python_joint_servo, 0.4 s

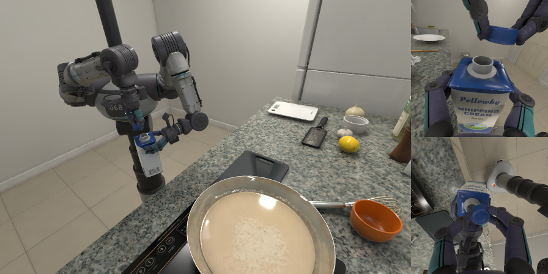R joints 117 -23 90 35 -64 -105 -153, 325 105 213, -5 1 -100, -83 -56 4, 18, tips 0 -15 95, 8 15 96, -8 15 97. L joints 138 4 -19 124 96 -89 -72, 334 112 154, 39 -91 -16, -92 -40 4, 48, tips 0 31 96, 8 -28 96, -8 -28 96. Torso joints 353. Camera 824 246 463, -85 7 -53, 12 99 -5
right.servo_j([2.044, -0.393, 1.575, 0.609, -1.120, -1.839, -2.672])
right.gripper.move(0.018)
right.move_thumb(0.000, -0.015, 0.095)
right.move_index(0.008, 0.015, 0.096)
right.move_middle(-0.008, 0.015, 0.097)
left.servo_j([2.406, 0.069, -0.336, 2.157, 1.678, -1.559, -1.250])
left.gripper.move(0.048)
left.move_thumb(0.000, 0.031, 0.096)
left.move_index(0.008, -0.028, 0.096)
left.move_middle(-0.008, -0.028, 0.096)
torso.move(0.353)

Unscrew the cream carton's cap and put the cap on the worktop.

right.servo_j([2.059, -0.298, 1.571, 0.774, -1.078, -1.741, -2.333])
right.gripper.move(0.003)
right.move_thumb(0.000, 0.011, 0.078)
right.move_index(0.008, -0.009, 0.085)
right.move_middle(-0.008, -0.009, 0.085)
left.servo_j([2.407, 0.122, -0.421, 1.925, 1.718, -1.527, -1.023])
left.gripper.move(0.033)
left.move_thumb(0.000, -0.001, 0.086)
left.move_index(0.008, -0.002, 0.089)
left.move_middle(-0.008, -0.001, 0.089)
